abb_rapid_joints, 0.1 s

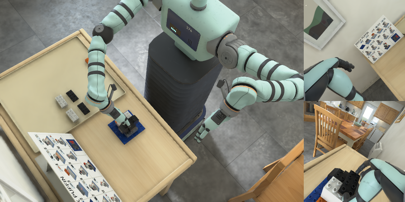R joints 77 17 -66 54 133 -79 -18, 491 74 966, -30 2 -95, 6 100 0, 36, tips 13 6 95, 12 72 95, 5 38 53. L joints 21 111 14 108 132 -93 56, 399 396 1288, 0 0 -100, -100 0 0, 81, tips 13 10 103, 18 -89 104, 3 -90 105. Torso joints 309. Base. Camera 876 514 2324, -36 -28 -89, -72 69 7
T_ROB_R: MoveAbsJ [77.1,17.2,-65.7,53.6,132.9,-79.1,-17.9], vmax, fine, tool0;
T_ROB_R: g_MoveTo 36.4;
T_ROB_R: Set_thumb [13.5,5.9,95.0];
T_ROB_R: Set_index [12.2,72.1,95.5];
T_ROB_R: Set_middle [5.3,37.7,53.2];
T_ROB_L: MoveAbsJ [20.8,111.4,14.1,108.1,132.0,-93.2,56.4], vmax, fine, tool0;
T_ROB_L: g_MoveTo 80.6;
T_ROB_L: Set_thumb [12.7,10.3,103.3];
T_ROB_L: Set_index [17.8,-89.0,104.3];
T_ROB_L: Set_middle [3.5,-89.5,105.3];
Set_torso [309.1];
Set_base [0.0,0.0,0.0];

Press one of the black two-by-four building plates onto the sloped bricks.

T_ROB_R: MoveAbsJ [76.6,16.9,-65.7,53.1,132.2,-78.4,-18.7], vmax, fine, tool0;
T_ROB_R: g_MoveTo 21.2;
T_ROB_R: Set_thumb [13.4,20.9,92.8];
T_ROB_R: Set_index [13.9,57.2,92.5];
T_ROB_R: Set_middle [5.3,37.7,53.1];
Set_base [0.0,0.1,0.0];
